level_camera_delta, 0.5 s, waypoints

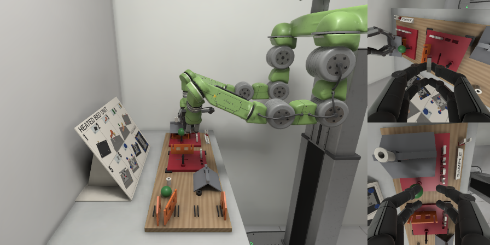R 22 426 1237, 0 100 0, 100 0 -4, 29, tips 18 -23 147, 18 22 147, -18 23 146, -18 -23 147. L 22 365 962, -12 83 55, 16 56 -81, 0, tips 18 7 146, 18 -8 146, -18 -6 146, -18 6 146. Base. Camera 582, 0 33 95, 100 1 0

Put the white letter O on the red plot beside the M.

R500500500500500500499t500500500i500500500m500500500r500500500 L524543512469442470500t500492496i500511495m500511495r500489495 B500500500
